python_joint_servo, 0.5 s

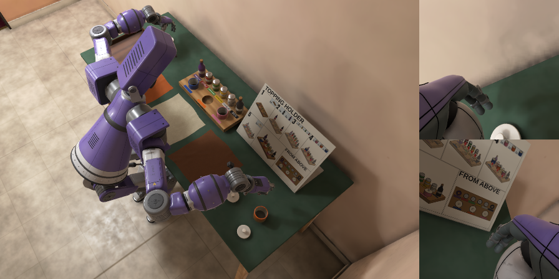R joints 120 124 -79 110 88 -58 12, 315 -591 118, 0 0 -100, 92 -40 0, 81, tips 15 -1 124, 24 94 125, 6 95 125, -10 40 66. L joints 116 76 -80 83 71 -57 28, 585 505 61, 0 0 -100, -96 -29 0, 75, tips 15 -1 125, 24 -91 125, 7 -92 125, -10 -40 66. Torso joints 277. Base. Camera -140 -892 1367, 31 42 -85, 80 -60 -1
right.servo_j([2.089, 2.167, -1.374, 1.916, 1.544, -1.019, 0.204])
right.gripper.move(0.081)
right.move_thumb(0.015, -0.001, 0.124)
right.move_index(0.024, 0.094, 0.125)
right.move_middle(0.006, 0.095, 0.125)
right.move_ring(-0.010, 0.040, 0.066)
left.servo_j([2.029, 1.335, -1.391, 1.444, 1.244, -1.002, 0.485])
left.gripper.move(0.075)
left.move_thumb(0.015, -0.001, 0.125)
left.move_index(0.024, -0.091, 0.125)
left.move_middle(0.007, -0.092, 0.125)
left.move_ring(-0.010, -0.040, 0.066)
torso.move(0.277)
base.move(0.000, 0.000, 0.000)

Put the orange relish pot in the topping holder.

right.servo_j([2.072, 2.162, -1.406, 1.730, 1.545, -0.979, 0.169])
right.move_index(0.024, 0.095, 0.125)
left.move_thumb(0.015, -0.002, 0.125)
left.move_ring(-0.010, -0.041, 0.066)
